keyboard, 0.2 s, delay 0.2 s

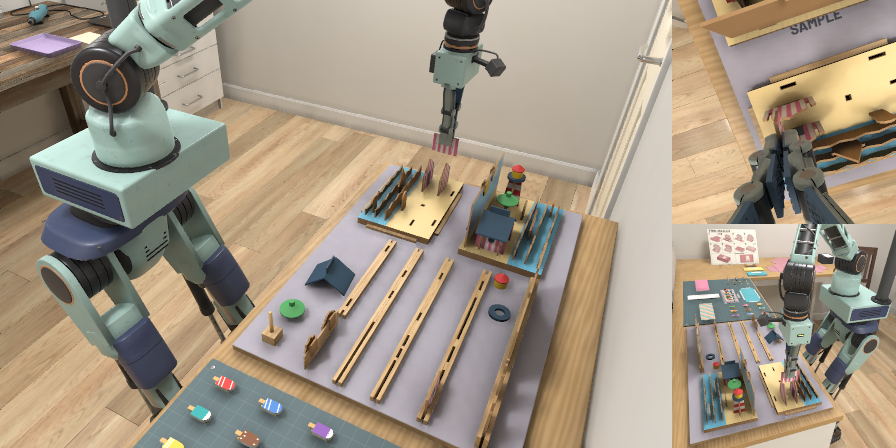R 234 510 988, 0 100 0, -52 0 -86, 2. Base. Camera 662, 0 60 80, 100 -1 0

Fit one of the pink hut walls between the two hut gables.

> f8 w2 q1 x2
